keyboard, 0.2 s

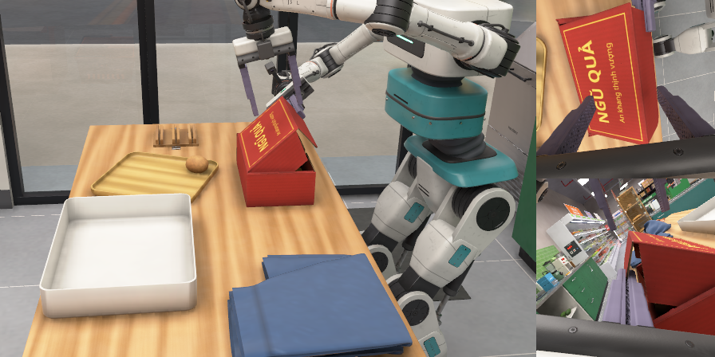R 90 549 1600, 13 0 -99, -73 67 -10, 2. L 33 486 1489, 24 97 3, 96 -25 12, 94. Base. Camera 691, 1 41 91, 100 -3 0

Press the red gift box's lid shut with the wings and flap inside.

R> x2 L> z3
